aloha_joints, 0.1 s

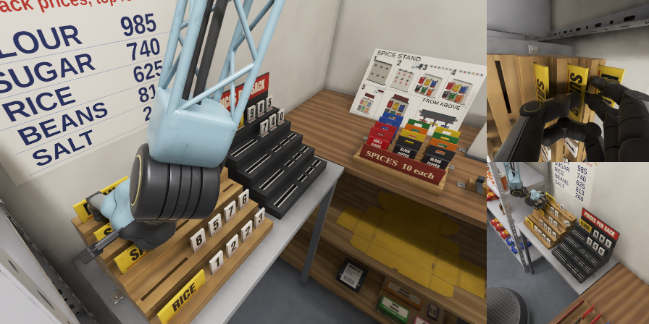R joints 20 51 26 119 41 -37 -37, 780 -25 957, 62 -17 -77, 73 -22 64, 0, tips 0 8 164, 30 50 178, 0 29 180, -30 -25 119. Torso joints 658. Camera 456 196 1364, 29 -74 -61, -93 -37 1
[0.342, 0.891, 0.455, 2.075, 0.716, -0.653, -0.653, 0.00, 0.000, 0.008, 0.164, 0.030, 0.050, 0.178, 0.000, 0.029, 0.180, -0.030, -0.025, 0.119, 0.658]

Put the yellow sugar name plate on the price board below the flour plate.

[0.340, 0.873, 0.453, 2.080, 0.728, -0.642, -0.658, 0.00, 0.000, 0.008, 0.165, 0.030, 0.050, 0.179, 0.000, 0.025, 0.179, -0.030, -0.025, 0.119, 0.658]
